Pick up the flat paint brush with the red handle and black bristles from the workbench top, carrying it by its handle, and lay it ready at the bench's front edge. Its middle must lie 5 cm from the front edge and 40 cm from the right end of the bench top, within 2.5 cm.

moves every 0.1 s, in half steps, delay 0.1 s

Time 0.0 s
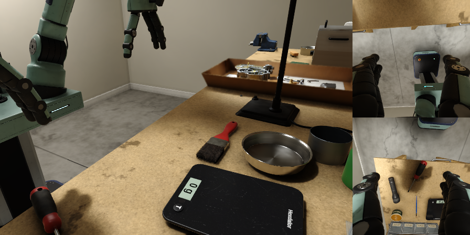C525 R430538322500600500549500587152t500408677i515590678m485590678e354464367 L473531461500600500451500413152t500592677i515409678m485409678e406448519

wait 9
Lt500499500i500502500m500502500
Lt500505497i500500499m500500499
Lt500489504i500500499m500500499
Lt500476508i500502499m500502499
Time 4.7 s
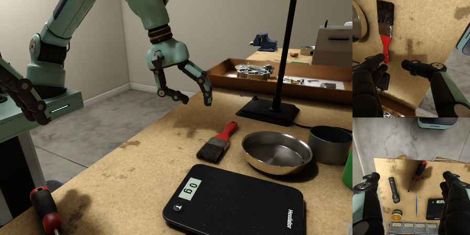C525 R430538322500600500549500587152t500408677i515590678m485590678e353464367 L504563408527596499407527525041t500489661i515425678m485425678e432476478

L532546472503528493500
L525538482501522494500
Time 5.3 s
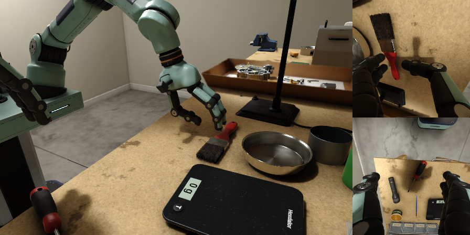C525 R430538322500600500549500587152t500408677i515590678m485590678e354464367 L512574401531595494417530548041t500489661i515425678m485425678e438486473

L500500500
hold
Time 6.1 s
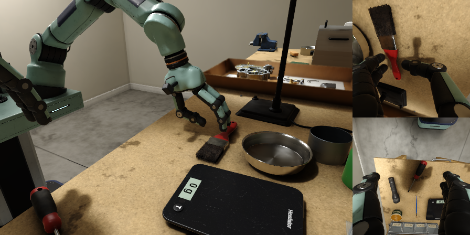C525 R430538322500600500549500587152t500408677i515590678m485590678e354464367 L516576402532595494418531548041t500489661i515425678m485425678e439488473

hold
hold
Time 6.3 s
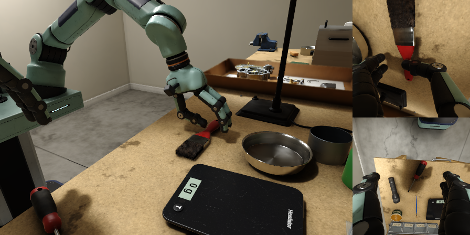C525 R430538322500600500549500587152t500408677i515590678m485590678e354464367 L516577403532595494418531548041t500489661i515425678m485425678e440489474

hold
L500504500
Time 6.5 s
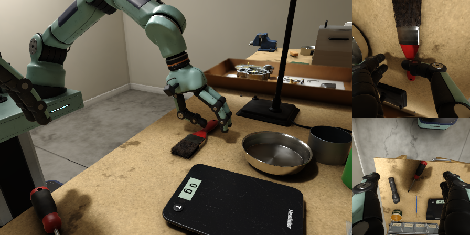C525 R430538322500600500549500587152t500408677i515590678m485590678e354464367 L516577403532595494418531548041t500489661i515425678m485425678e440489474

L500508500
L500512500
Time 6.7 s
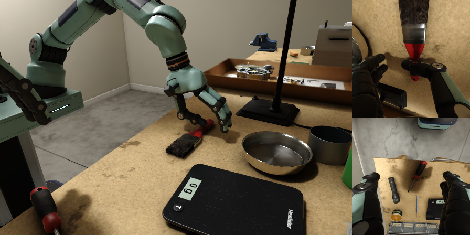C525 R430538322500600500549500587152t500408677i515590678m485590678e354464367 L516577403532595494418531548041t500489661i515425678m485425678e440489474

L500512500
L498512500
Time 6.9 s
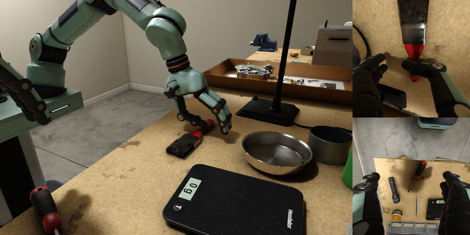C525 R430538322500600500549500587152t500408677i515590678m485590678e354464367 L516578402532595494418531548041t500489661i515425678m485425678e440490474

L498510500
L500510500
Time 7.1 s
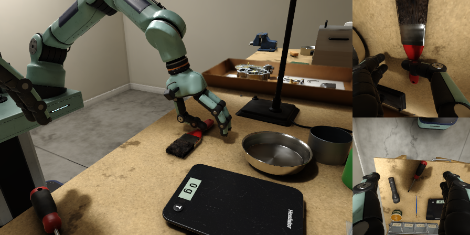C525 R430538322500600500549500587152t500408677i515590678m485590678e354464367 L516580403532595494418531548041t500489661i515425678m485425678e440490474

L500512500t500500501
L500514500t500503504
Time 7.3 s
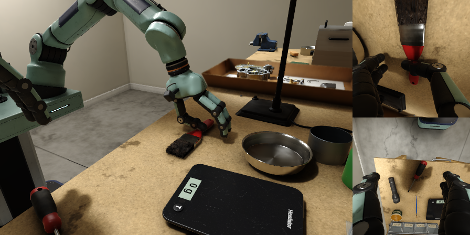C525 R430538322500600500549500587152t500408677i515590678m485590678e354464367 L516580402532594494418531548040t500488660i515425678m485425678e441490474

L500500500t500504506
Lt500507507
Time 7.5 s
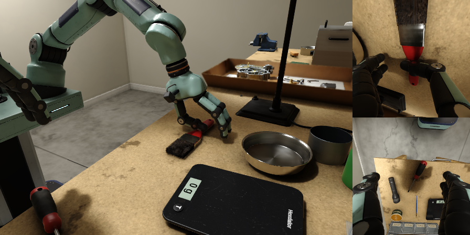C525 R430538322500600500549500587152t500408677i515590678m485590678e354464367 L516581402532594494418531548038t500486660i515425678m485425678e441490474

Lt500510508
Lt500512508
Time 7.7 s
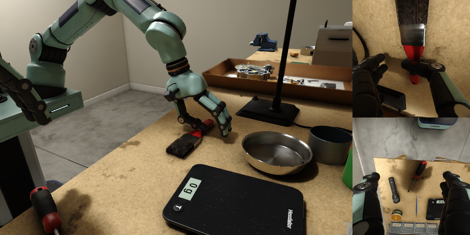C525 R430538322500600500549500587152t500408677i515590678m485590678e354464367 L516580402532594494418531548040t500488663i515425678m485425678e441490474

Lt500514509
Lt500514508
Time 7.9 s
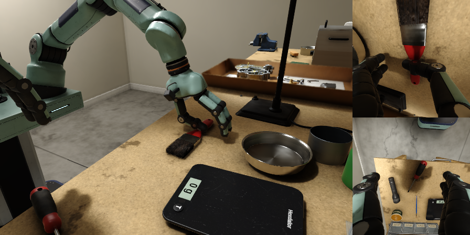C525 R430538322500600500549500587152t500408677i515590678m485590678e354464367 L517580402532594494418531548043t500490664i515425678m485425678e441490474

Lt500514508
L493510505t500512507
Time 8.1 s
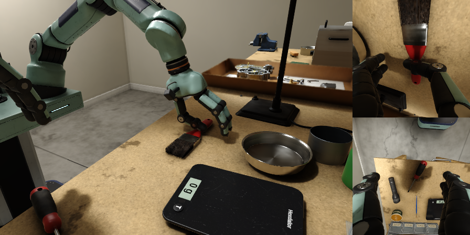C525 R430538322500600500549500587152t500408677i515590678m485590678e354464367 L517579402533594494418532548045t500492665i515425678m485425678e440490474

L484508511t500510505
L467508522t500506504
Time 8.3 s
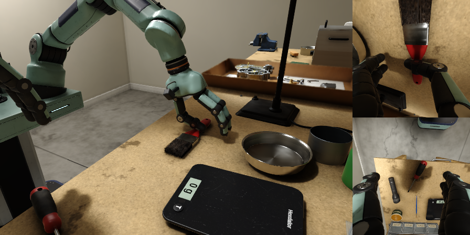C525 R430538322500600500549500587152t500408677i515590678m485590678e354464367 L516579403533594494418532548047t500494666i515425678m485425678e440490474

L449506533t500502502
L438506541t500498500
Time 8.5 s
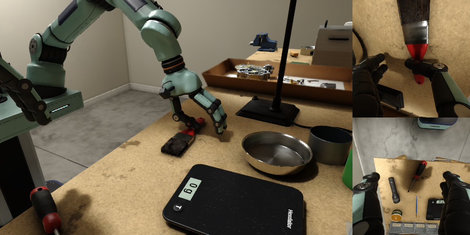C525 R430538322500600500549500587152t500408677i515590678m485590678e354464367 L512579405532594494418531548048t500495667i515425678m485425678e439487476

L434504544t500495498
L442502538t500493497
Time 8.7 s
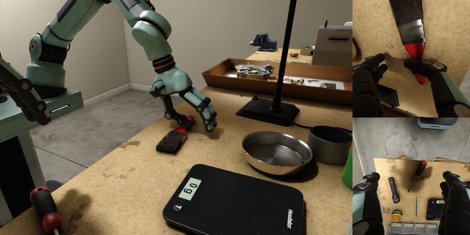C525 R430538322500600500549500587152t500408677i515590678m485590678e354464367 L505580410533594494418531548045t500493666i515425678m485425678e437481480

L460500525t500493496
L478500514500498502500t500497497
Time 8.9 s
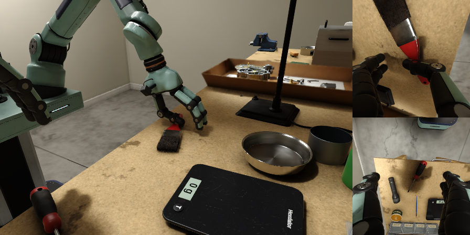C525 R430538322500600500549500587152t500408677i515590678m485590678e354464367 L500580413533594494418532548041t500489664i515425678m485425678e434475484

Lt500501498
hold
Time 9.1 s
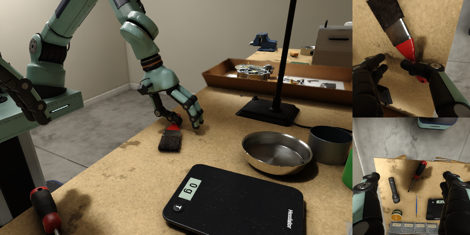C525 R430538322500600500549500587152t500408677i515590678m485590678e354464367 L498580414532594494418531547039t500486662i515425678m485425678e433474485

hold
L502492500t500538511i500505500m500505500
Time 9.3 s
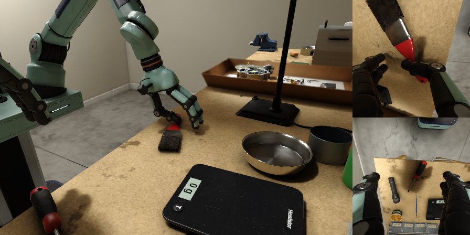C525 R430538322500600500549500587152t500408677i515590678m485590678e354464367 L498580414532595494417531547041t500488662i515425678m485425678e433473485

L504486499t500553505i500508500m500508500
L512480500501500506500t500545498i500511500m500511500
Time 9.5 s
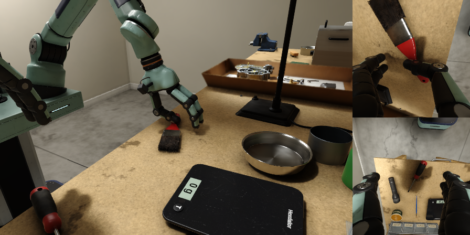C525 R430538322500600500549500587152t500408677i515590678m485590678e354464367 L499578414532594494418531547050t500500665i515427678m485427678e433473485

L520486501504500513500t500526492i500511500m500511500
L532488499503500516500t500511497i500512501m500512501
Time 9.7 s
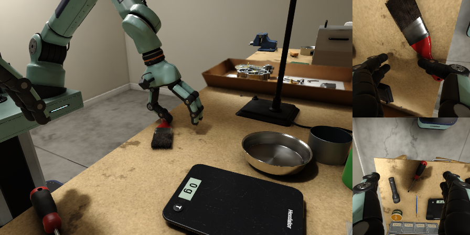C525 R430538322500600500549500587152t500408677i515590678m485590678e354464367 L500576414529595495417528547076t500532664i515434678m485434678e433473486

L534486498503500516500t500505501i500512501m500512501
L535488500503500518500i500512500m500512500
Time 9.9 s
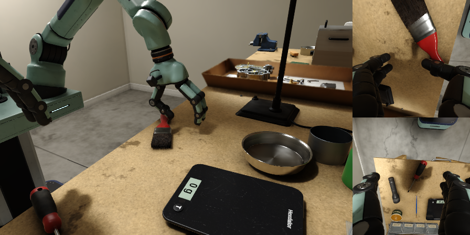C525 R430538322500600500549500587152t500408677i515590678m485590678e353464367 L503575414523597496415523548073t500536661i515440678m485440678e436477485

L536494498503500518500i500512499m500512499
L538498498503500516500i500511494m500511494
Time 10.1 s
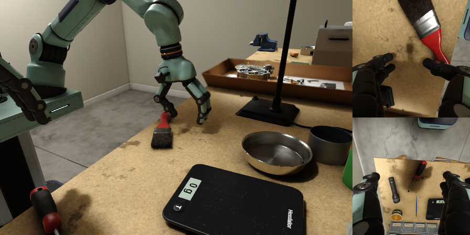C525 R430538322500600500549500587152t500408677i515590678m485590678e353464367 L507574414517599497414516548069t500539663i515447678m485447678e439481483

L536500498503500516500i500511490m500511490
L536500498503500516500t500504506i500511486m500511486
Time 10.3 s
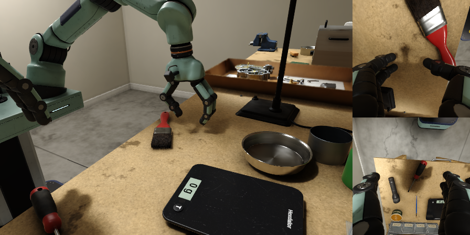C525 R430538322500600500549500587152t500408677i515590678m485590678e353464367 L510574414511599498413510548061t500539663i515455675m485455675e441487479

L532504499502500514500t500505507i500510487m500510487
L524506498501500508500t500498503i500502501m500502501
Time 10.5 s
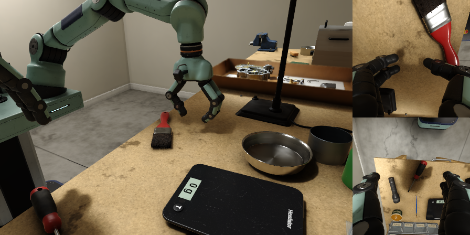C525 R430538322500600500549500587152t500408677i515590678m485590678e353464367 L514574414505600499412505548056t500541666i515463666m485463666e444495475

L518506499t500500501i500499499m500499499
L510504498t500497494i500501497m500501497
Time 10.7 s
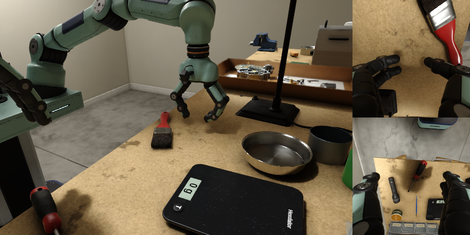C525 R430538322500600500549500587152t500408677i515590678m485590678e353464367 L516574413502600499412502548054t500541668i515464665m485464665e445502471

L506504499t500497492
Lt500496491i500503496m500503496
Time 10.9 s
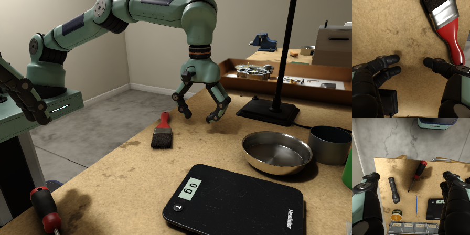C525 R430538322500600500549500587152t500408677i515590678m485590678e353464367 L517575413502600499412502548052t500540666i515465662m485465662e446505469

Lt500496495
hold
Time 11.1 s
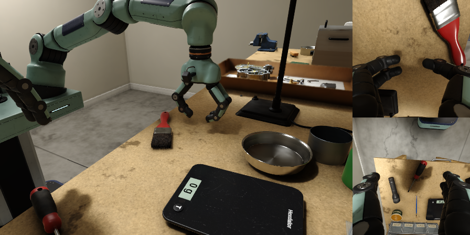C525 R430538322500600500549500587152t500408677i515590678m485590678e354464367 L517575413502600499412503548047t500537660i515467660m485467660e446505469

Lt500498500
L498500500t500496502i500505499m500505499
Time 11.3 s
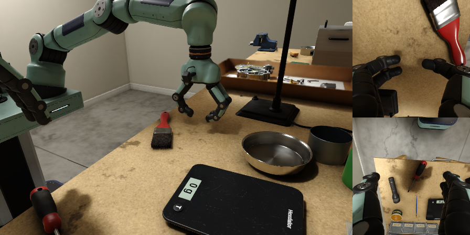C525 R430538322500600500549500587152t500408677i515590678m485590678e354464367 L517575413502600499412503548046t500535659i515467660m485467660e446505469

L490500504500494500500t500499500i500501500m500501500
L479500506500488500500t500498499i500503499m500503499
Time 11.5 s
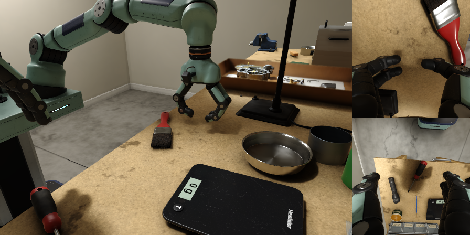C525 R430538322500600500549500587152t500408677i515590678m485590678e354464367 L517575413503600499412503548042t500533660i515469660m485469660e446505469

L463496510500480500500t500501499i500498501m500498501
L449496513498472500500
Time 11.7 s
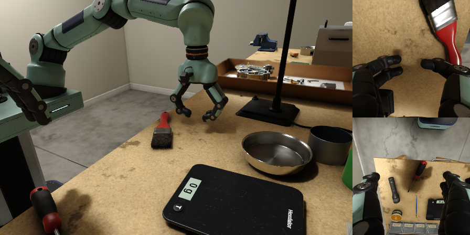C525 R430538322500600500549500587152t500408677i515590678m485590678e354464367 L514575414503600499410503543041t500533659i515469659m485469659e445501471

L444498516498468500500
L442500516500468500500i500499500m500499500
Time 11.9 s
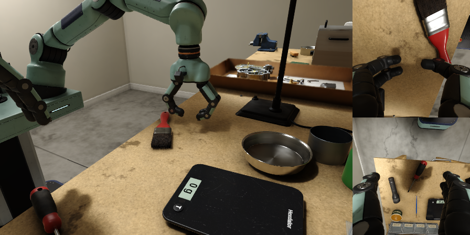C525 R430538322500600500549500587152t500408677i515590678m485590678e354464367 L508575415503600499405503532043t500534659i515468660m485468660e444494476

L442500516500468502500
L443500514500468502500e483458529
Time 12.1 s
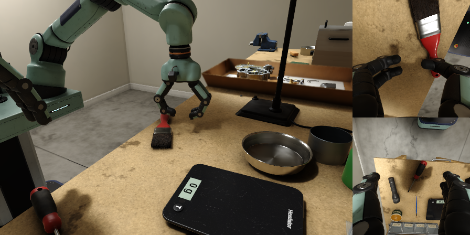C525 R430538322500600500549500587152t500408677i515590678m485590678e354464367 L502575417503600499402503521043t500534659i515468660m485468660e441487480

L447502513500472500500
L453504512500478500500
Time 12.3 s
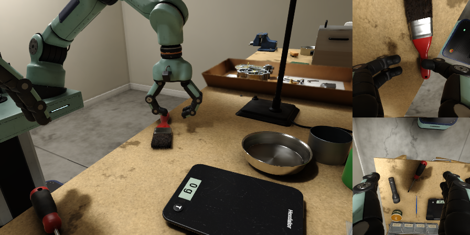C525 R430538322500600500549500587152t500408677i515590678m485590678e354464367 L496575419503600500401503510044t500534659i515468660m485468660e439482483

L465506510500486502500
L481506505
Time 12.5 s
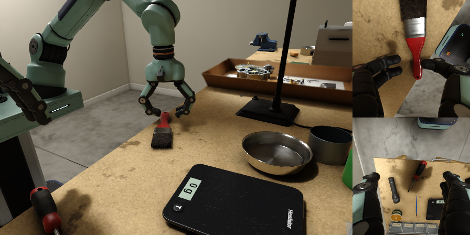C525 R430538322500600500549500587152t500408677i515590678m485590678e354464367 L492576420503600500400503502044t500534659i515468660m485468660e437478485

L492504503
hold
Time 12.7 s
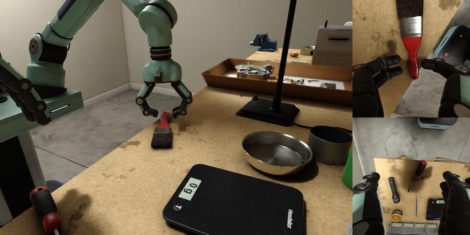C525 R430538322500600500549500587152t500408677i515590678m485590678e354464367 L490576420503600500400503501044t500534659i515468660m485468660e437477486

hold
hold
hold
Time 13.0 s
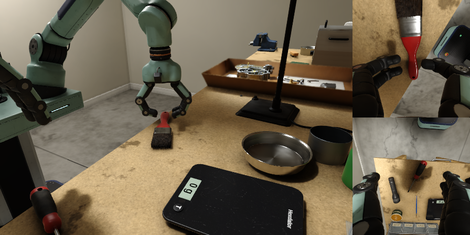C525 R430538322500600500549500587152t500408677i515590678m485590678e354464367 L490576421502600500400502501044t500534659i515468660m485468660e437477486

L500504500
L500510500
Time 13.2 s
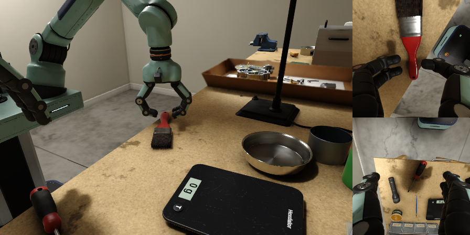C525 R430538322500600500549500587152t500408677i515590678m485590678e354464367 L490577420502600500400502501044t500534659i515468660m485468660e437477486

L500512500
L500512500
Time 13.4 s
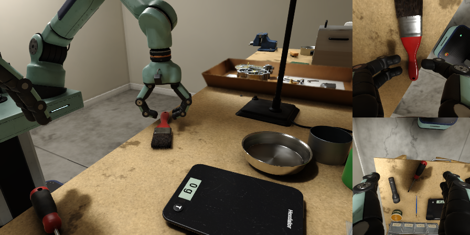C525 R430538322500600500549500587152t500408677i515590678m485590678e354464367 L490578420502600500400502501044t500534659i515468660m485468660e437477486

L500510500
L500510500
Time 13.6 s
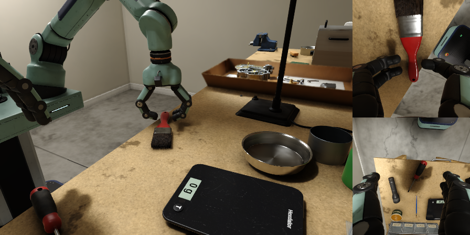C525 R430538322500600500549500587152t500408677i515590678m485590678e354464367 L490579420502600500400502501044t500534659i515468660m485468660e437478486

L500510500
L500512500
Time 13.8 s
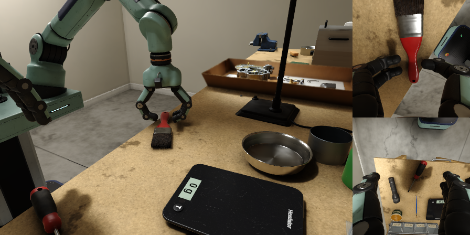C525 R430538322500600500549500587152t500408677i515590678m485590678e354464367 L490580420502600500400502501044t500534659i515468660m485468660e437478486

L500512500
L500512500
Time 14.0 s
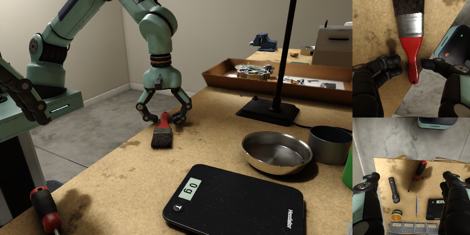C525 R430538322500600500549500587152t500408677i515590678m485590678e354464367 L490581420502600500400502501044t500534659i515468660m485468660e438479486

L500510500
L500510500
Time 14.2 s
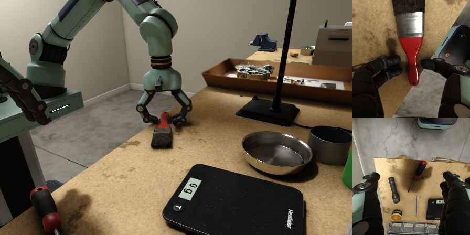C525 R430538322500600500549500587152t500408677i515590678m485590678e354464367 L490583420502600500400502501044t500534659i515468660m485468660e438479485

L500512500
L500500500
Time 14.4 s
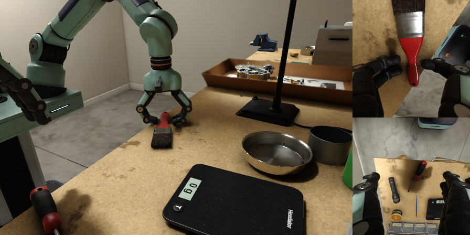C525 R430538322500600500549500587152t500408677i515590678m485590678e354464367 L490583420502600500400502501043t500534658i515468660m485468660e438479485

L500498500
hold
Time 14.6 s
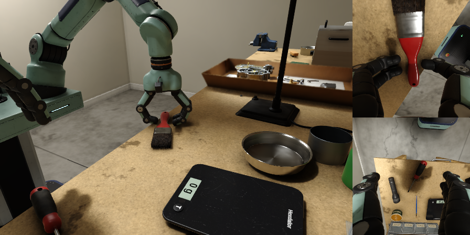C525 R430538322500600500549500587152t500408677i515590678m485590678e354464367 L490583420502600500400502501044t500534658i515468660m485468660e438479485

hold
hold
hold
